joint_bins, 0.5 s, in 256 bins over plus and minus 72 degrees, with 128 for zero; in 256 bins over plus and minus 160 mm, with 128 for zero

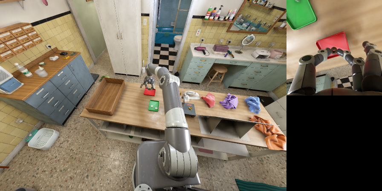R joints 8 74 27 47 -51 76 -61, 803 32 98, 0 -1 -100, 59 80 -1, 15, tips 0 -21 175, 30 95 176, 0 17 178, -30 95 177. Torso joints 920. Base. Camera 16 152 924, 63 -4 -77, -7 -100 0

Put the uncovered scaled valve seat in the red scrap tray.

126 135 127 126 128 122 128 0 128 128 128 128 128 128 128 128 128 128 128 128 128 128 128 128
